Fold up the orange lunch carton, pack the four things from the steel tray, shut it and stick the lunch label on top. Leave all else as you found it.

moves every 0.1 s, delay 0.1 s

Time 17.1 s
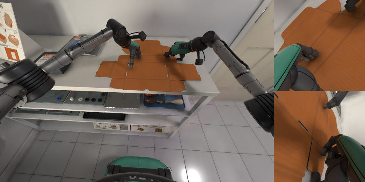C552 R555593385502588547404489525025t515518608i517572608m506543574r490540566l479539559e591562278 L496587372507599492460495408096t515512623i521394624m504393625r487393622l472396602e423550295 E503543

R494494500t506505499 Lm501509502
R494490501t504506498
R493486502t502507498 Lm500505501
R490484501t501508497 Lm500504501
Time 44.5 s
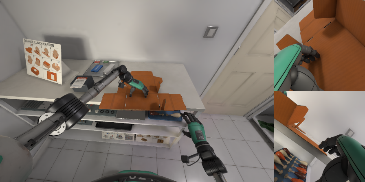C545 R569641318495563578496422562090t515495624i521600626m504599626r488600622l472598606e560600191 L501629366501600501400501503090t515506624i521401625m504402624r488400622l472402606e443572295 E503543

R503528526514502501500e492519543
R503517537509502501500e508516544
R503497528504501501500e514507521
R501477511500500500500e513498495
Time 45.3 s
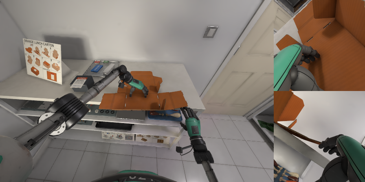C545 R569634331497557582498418557089t515495624i521598626m504599626r488600622l472598606e568603199 L501629366501600501400501503090t515506624i521401625m503401624r488400622l472402606e443572295 E503543

R481462516487499500500
R482468508490498499500i501502499
R484472503492497499500i501503499
R484474503492497500500
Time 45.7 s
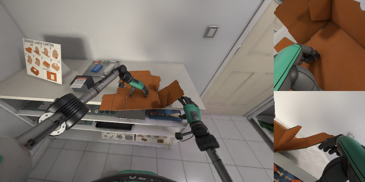C545 R561620335496570571496429570089t515495624i521597626m504599626r488600622l472598606e580601201 L501629366501600501400501502090t515506624i521401625m502401624r488400622l472402606e443572295 E503543

R480479502493498500500i500503499
R477484502494499499500
R475486502495499499500i500502499
R474487501495498500500
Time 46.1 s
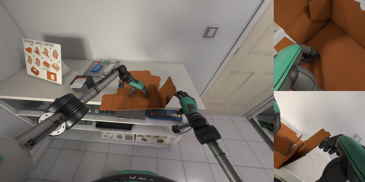C545 R553611335495577564494436577090t515495624i521600625m504599626r488600622l472598605e582601206 L501629366501600501400501502090t515506624i521401625m502401624r488400622l472402606e443572295 E503543

R474490501496498500500
R474493502496498500500
R474495502495497500500i501500500
R472496502494497499500
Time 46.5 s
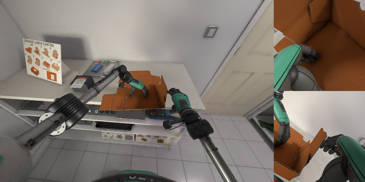C545 R542607334494581559492441580090t515495624i521600625m504599626r488600622l472598605e579604212 L501629366501600501400501502090t515506624i521401625m502401624r488400622l472402606e443572295 E503543

R468500502492497499500i501500501
R465501503490496499500
R472489506487496498500
R481473509485497498500i501500500
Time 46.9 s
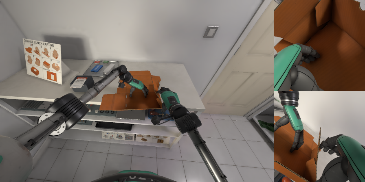C545 R530607334493587550488450586090t515495624i521600625m504599626r488600622l472598605e574607219 L501629366501600501400501502090t515506624i521401625m502401624r488400622l472402606e442572295 E503543

R486464510485497498500i501499500e492496562
R487464509486497498500e493491562 L496507497
R493478506490498498500e495492540 L493490497499499501500
R498492502 L488472498501498500500
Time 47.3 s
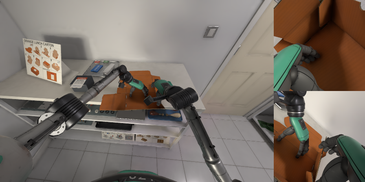C545 R523593337494596529482471594090t515495624i521599626m504600625r488600622l472598605e570605246 L500628365500600501400500502090t515505624i521401625m503400624r488400622l472402606e440573294 E503543

L474465504506493499500t500501500
R500499498 L460474506509489498500e454505488
L453482509510487498500e453505483
L454486510509488498500e460503482
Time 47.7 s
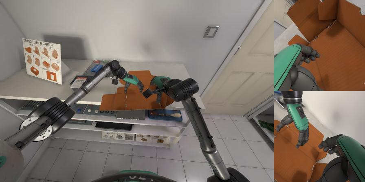C545 R523592337495596527482473594090t515495624i521599626m504600625r488600622l472598605e569605247 L487617368501599511400502490090t515506624i521401625m504401625r488400622l472402606e422575289 E503543

L463490509508490498500
L474492507506493498500
L486496503503496499500
hold
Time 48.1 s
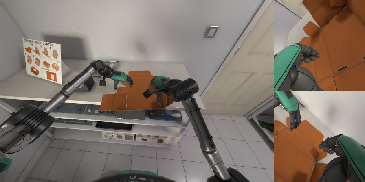C545 R523593337495596527482473594090t515495624i521599626m504600625r488600622l472598605e570604247 L473612371502598522403507478090t515506624i521401625m504401625r488400622l472402606e413576283 E503543

hold
hold
hold
hold
R500499498 L499500500
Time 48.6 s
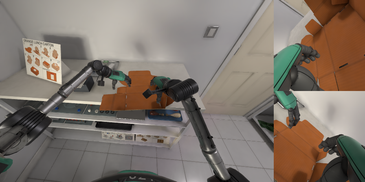C545 R523593337495596527482473594090t515495624i521599626m504600625r488600622l472598605e570605247 L473612371502598522403507477090t515506624i521401625m504401625r488400622l472402606e413576283 E503543

hold
hold
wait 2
Li499499500m500506500r500501500
Lt501502500i498496500m500527493r500518499l501506502
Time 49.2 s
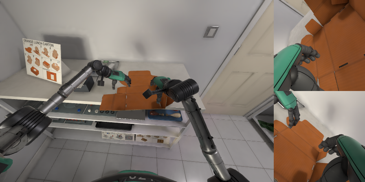C545 R523592336495596527482473594090t515495624i521599626m504600625r488600622l472598605e570605246 L472612371502598522403507477090t515506624i520401625m504402625r488400622l472402606e413576283 E503543

Lt500505499i496495499m501549472r501548483l503532502
Lt500505499i495495499m502546457r502555458l507556482
Lt500504499m501526460r502536451l506549456
Lm501507481r502513466l503523453
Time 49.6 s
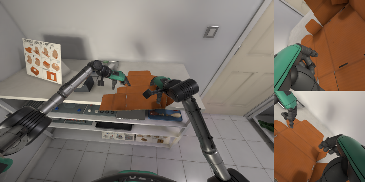C545 R523592336495596527482473594090t515495624i521599626m504600625r488600622l472598605e570605246 L472612371502598522403507477071t515511623i515395624m505455584r489458583l479459588e413576283 E503543

Lm501502493r501502488l500503472
Lm500500496r500500497l500499494
R500501503499499500500 L499500501t500497501i500503501m500500496r500500496l500499498
R499507521494496500500e505491523 L496502504502499500500t500492501i500508501
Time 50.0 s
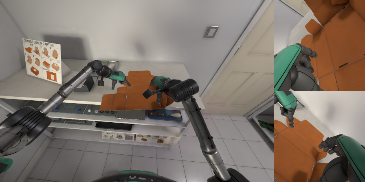C545 R523593337495596526481473594090t515495624i521599626m504600625r488600622l472598605e570604247 L472612371502598522403507477071t515512623i515397624m506456575r490460569l479461562e413576283 E503543

R499514541487493500500e506481543 L493504507505499500500t500489501i500512501r500500497
R500517552484491500500e501475551 L490506510506499500500t500488500i500510500
R499517554484490501500e501468551 L490506510507499500500t500490497
R498518552484490501500e502462550 L490507509507499501500t500489491i500507490
